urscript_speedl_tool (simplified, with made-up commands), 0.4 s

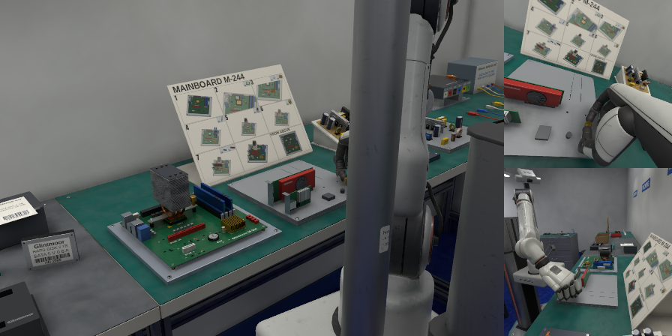R 232 529 1170, -20 98 -6, -32 0 95, 0, tips 25 50 153, 26 81 156, 9 61 96, -14 57 86, -30 57 77. Base. Camera 534, -1 38 93, 100 4 0

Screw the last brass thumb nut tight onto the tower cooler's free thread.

speedl(in_tool([0.014, 0.000, -0.049, 0.00, 0.00, 0.02]), a=5)
rq_move(255)
set_thumb([0.000, 0.000, 0.000])
set_index([0.000, 0.000, 0.000])
set_middle([0.000, 0.002, -0.010])
set_ring([-0.002, 0.001, -0.009])
set_little([-0.001, 0.003, -0.008])
set_base([0.000, 0.000, 0.000])
